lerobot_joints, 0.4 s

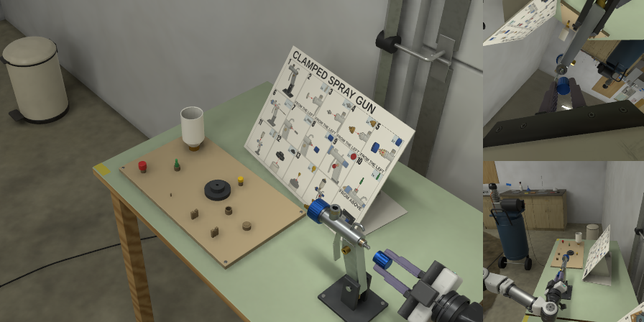R joints -19 85 100 52 -6 -108 -144, 964 131 174, 27 96 0, -72 20 -67, 23. Torso joints 631. Base. Camera 228 -56 1030, 63 43 -65, 56 -83 -1
{"j1.pos": -18.9, "j2.pos": 85.0, "j3.pos": 100.1, "j4.pos": 52.3, "j5.pos": -5.8, "j6.pos": -107.7, "j7.pos": -143.6, "grip.pos": 21, "t1.pos": 631.5, "forward.pos": 0.0, "left.pos": 0.0, "turn_left.pos": 0.0}

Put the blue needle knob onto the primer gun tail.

{"j1.pos": -17.8, "j2.pos": 84.4, "j3.pos": 100.1, "j4.pos": 49.3, "j5.pos": -5.5, "j6.pos": -105.7, "j7.pos": -143.7, "grip.pos": 12, "t1.pos": 631.5, "forward.pos": -0.2, "left.pos": 0.0, "turn_left.pos": 0.0}
